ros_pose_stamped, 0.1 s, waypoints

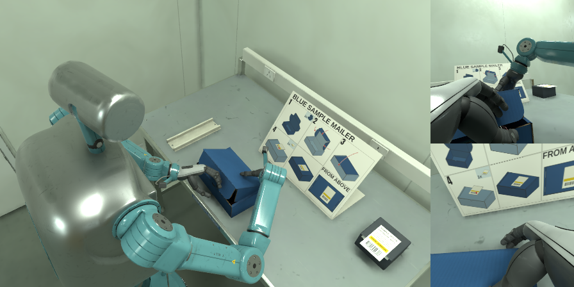R 543 -72 97, -20 78 -60, 74 -28 -61, 85, tips 13 -2 124, 21 98 125, 5 99 125. L 378 -44 117, 28 -72 -63, -89 6 -46, 34, tips 15 -22 124, 21 -72 126, 5 -70 125. Base. Camera -35 -616 1093, 41 55 -72, 80 -59 0
right_pose: {position: {x: 0.5427, y: -0.0724, z: 0.0970}, orientation: {x: -0.795, y: -0.409, z: -0.099, w: 0.436}}
right_gripper: {position: 0.0853}
right_thumb: {thumb_x: 0.0128, thumb_y: -0.0021, thumb_z: 0.1240}
right_index: {index_x: 0.0214, index_y: 0.0976, index_z: 0.1254}
right_middle: {middle_x: 0.0046, middle_y: 0.0987, middle_z: 0.1253}
left_pose: {position: {x: 0.3778, y: -0.0442, z: 0.1173}, orientation: {x: 0.549, y: -0.717, z: 0.413, w: 0.119}}
left_gripper: {position: 0.0340}
left_thumb: {thumb_x: 0.0151, thumb_y: -0.0218, thumb_z: 0.1242}
left_index: {index_x: 0.0213, index_y: -0.0720, index_z: 0.1255}
left_middle: {middle_x: 0.0046, middle_y: -0.0697, middle_z: 0.1249}
base: {forward: 0.0000, left: 0.0000, turn_left: 0.000}

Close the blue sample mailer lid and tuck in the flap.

right_pose: {position: {x: 0.5403, y: -0.0725, z: 0.0967}, orientation: {x: -0.795, y: -0.409, z: -0.099, w: 0.437}}
right_gripper: {position: 0.0851}
right_thumb: {thumb_x: 0.0133, thumb_y: -0.0022, thumb_z: 0.1236}
right_index: {index_x: 0.0216, index_y: 0.0972, index_z: 0.1254}
right_middle: {middle_x: 0.0038, middle_y: 0.0963, middle_z: 0.1252}
left_pose: {position: {x: 0.3994, y: -0.0452, z: 0.1013}, orientation: {x: 0.502, y: -0.722, z: 0.473, w: 0.047}}
left_gripper: {position: 0.0363}
left_thumb: {thumb_x: 0.0150, thumb_y: -0.0220, thumb_z: 0.1242}
left_index: {index_x: 0.0213, index_y: -0.0711, index_z: 0.1254}
left_middle: {middle_x: 0.0036, middle_y: -0.0747, middle_z: 0.1259}
base: {forward: -0.0001, left: -0.0004, turn_left: 0.001}
